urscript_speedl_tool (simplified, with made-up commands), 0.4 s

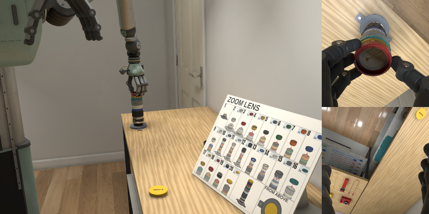R -215 15 752, 0 100 0, 77 0 64, 126, tips 0 -75 145, 23 74 147, 0 74 147, -23 74 147. L -140 329 1656, 0 100 0, -69 0 72, 47, tips 0 30 145, 23 -28 146, 0 -35 147, -23 -26 146. Base. Camera 1363, -1 24 97, 100 5 0

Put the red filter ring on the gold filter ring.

right: speedl(in_tool([0.000, 0.000, 0.000, 0.00, 0.00, 0.00]), a=5)
right: rq_move(0)
right: set_thumb([0.000, 0.000, 0.000])
right: set_index([0.000, 0.000, 0.000])
right: set_middle([0.000, 0.000, 0.000])
right: set_ring([0.000, 0.000, 0.000])
left: speedl(in_tool([-0.004, 0.000, 0.000, 0.01, 0.01, 0.70]), a=5)
left: rq_move(189)
left: set_thumb([0.000, 0.000, 0.000])
left: set_index([0.000, 0.000, 0.000])
left: set_middle([0.000, 0.000, 0.000])
left: set_ring([0.000, 0.000, 0.000])
set_base([0.000, 0.000, 0.000])
